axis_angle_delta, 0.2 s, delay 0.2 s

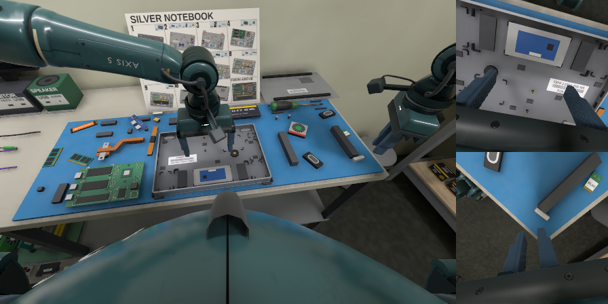R 398 -372 99, 0 0 -100, 92 -39 0, 17. L 409 49 74, 0 0 -100, -15 99 0, 100. Base. Head 0 51. Camera 105 0 443, 62 0 -78, 0 -100 0

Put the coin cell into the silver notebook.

right position: 0.0 0.0 0.0
left position: 10.1 2.1 0.0; rotation: 0.65 0.36 0.67 0.7; gripper: 4.2
base: 0.0 0.0 0.0
